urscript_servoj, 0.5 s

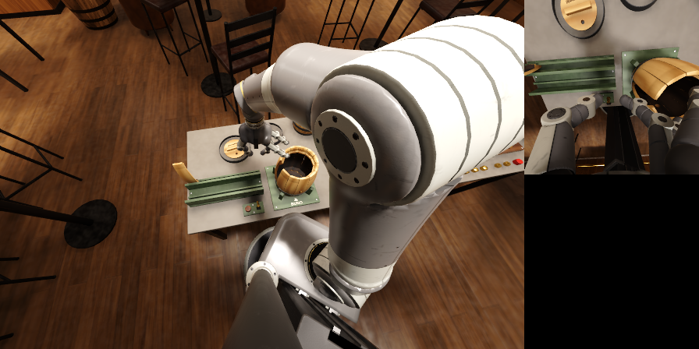R joints -71 17 -17 115 -9 57 94, 323 386 306, 0 -1 -100, 52 -85 1, 28, tips 0 -27 176, 30 124 157, 0 25 178, -30 120 161. Torso joints 831. Base. Camera -7 185 918, 37 20 -91, 47 -88 0
servoj([-1.2337, 0.3028, -0.2933, 2.0116, -0.1561, 0.9882, 1.6423])
rq_move(207)
set_thumb([0.000, -0.027, 0.176])
set_index([0.030, 0.124, 0.157])
set_middle([0.000, 0.025, 0.178])
set_ring([-0.030, 0.120, 0.161])
set_torso([0.831])
set_base([0.000, 0.000, 0.0000])

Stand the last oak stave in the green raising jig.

servoj([-1.2896, 0.4546, -0.0796, 1.7690, -0.2479, 1.0734, 1.2039])
set_index([0.030, 0.124, 0.158])
set_ring([-0.030, 0.124, 0.158])
